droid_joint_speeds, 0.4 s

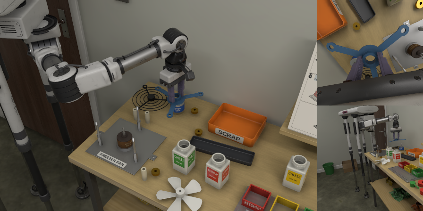R joints 61 100 -82 99 100 -97 -104, 741 -93 166, 0 -1 -100, -59 -81 1, 35. Torso joints 647. Base. Camera 883 -1124 998, -15 75 -64, 99 16 -5

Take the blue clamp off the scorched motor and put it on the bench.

[-0.03, -0.20, -0.23, 0.05, -0.23, 0.19, -0.10, 0.77, 0.005, 0.000, 0.000, 0.000]
